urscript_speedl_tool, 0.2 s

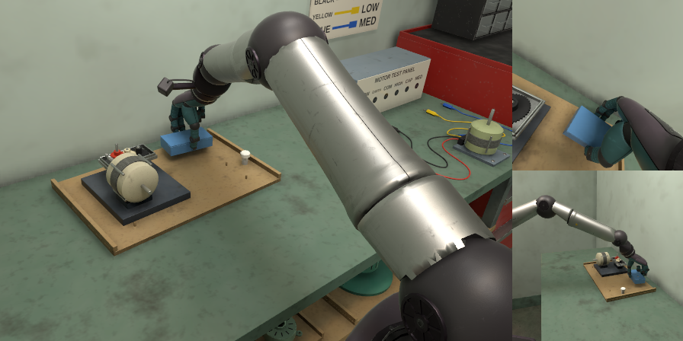R -124 536 987, 0 100 -1, -55 1 83, 49, tips 15 14 124, 24 78 125, 6 78 125, -10 40 60, -21 39 54. Camera 585, 3 53 85, 100 -6 0

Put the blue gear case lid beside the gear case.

speedl(in_tool([-0.005, -0.144, -0.035, -0.02, 0.01, 1.32]), a=5)
rq_move(165)
set_thumb([0.000, 0.000, 0.000])
set_index([0.000, 0.000, 0.000])
set_middle([0.000, 0.000, 0.000])
set_ring([0.000, 0.002, -0.007])
set_little([-0.001, 0.003, -0.005])
